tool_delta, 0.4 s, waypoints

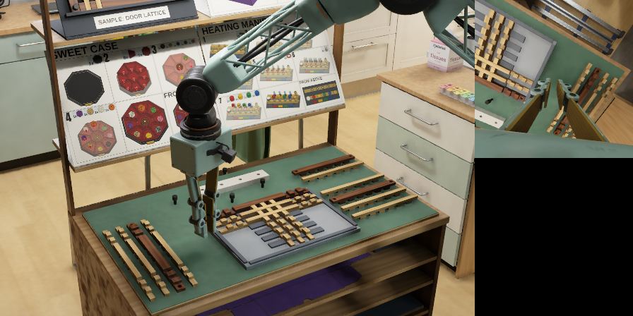R -79 858 1348, 1 100 1, -65 2 -76, 18. Base. Camera 950, 0 45 89, 100 0 0

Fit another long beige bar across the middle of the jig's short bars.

R485574507498500537500 B500500500
